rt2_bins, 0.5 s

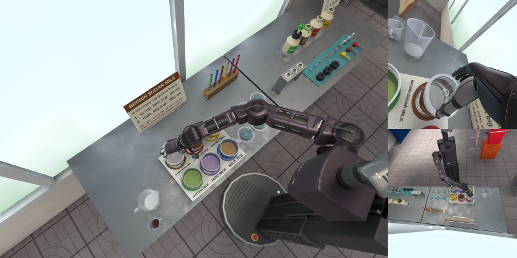R 588 162 177, 0 0 -100, 71 70 0, 80, tips 13 -7 104, 17 85 106, 3 85 105, -11 85 102, -24 86 87. Base. Camera 362 353 1186, 20 -32 -93, -82 -57 2

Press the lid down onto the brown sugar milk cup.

0 128 128 122 128 128 128 54 128 139 129 128 122 129 128 125 128 128 126 128 129 125 129 128 128 128
